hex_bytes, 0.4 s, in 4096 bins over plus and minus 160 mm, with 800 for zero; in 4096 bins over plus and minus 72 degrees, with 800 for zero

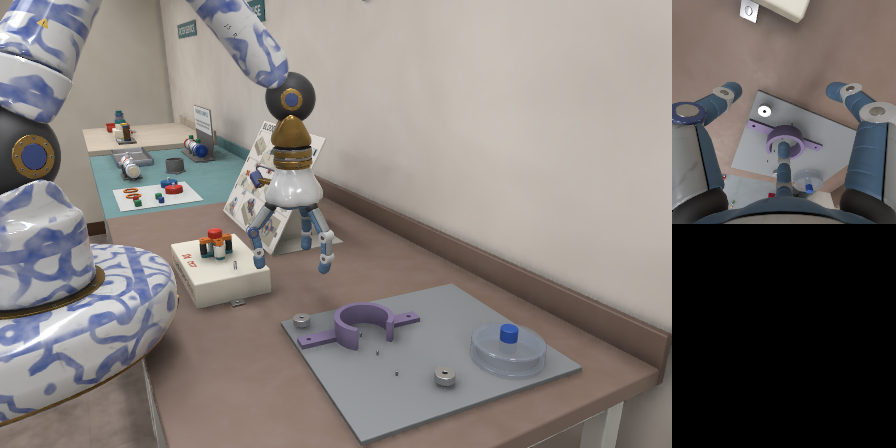R -70 307 766, -1 100 0, 95 1 32, 103, tips 0 -60 147, 51 30 146, -52 30 147. Base. Camera 411, -1 31 95, 100 2 0

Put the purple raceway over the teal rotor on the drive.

50E9A78837FA80263F451800800800800800800800800800800800800
